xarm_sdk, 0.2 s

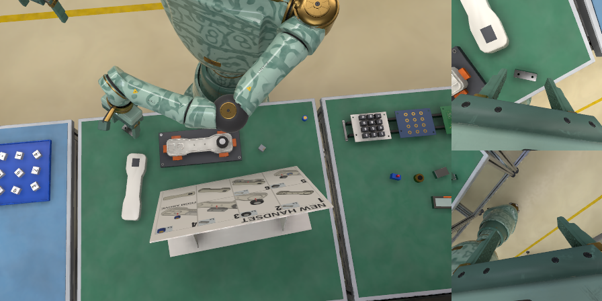R 296 -414 258, 0 0 -100, 0 -100 0, 110. L 458 -144 56, 25 -5 -97, -22 -98 -1, 72. Base. Camera 639 272 1100, -22 -10 -97, -42 91 0
right.set_servo_cartesian([296.2, -414.3, 258.3, 179.9, 0.0, 0.1])
right.set_gripper_position(850)
left.set_servo_cartesian([457.7, -143.6, 56.4, -179.6, -15.0, -12.9])
left.set_gripper_position(560)
base.move(0.0, 0.0, 0.0)

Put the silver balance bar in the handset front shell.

right.set_servo_cartesian([296.3, -414.2, 258.3, 179.9, 0.0, 0.1])
left.set_servo_cartesian([458.6, -142.4, 42.9, -179.6, -15.1, -12.9])
base.move(0.0, 0.1, 0.0)
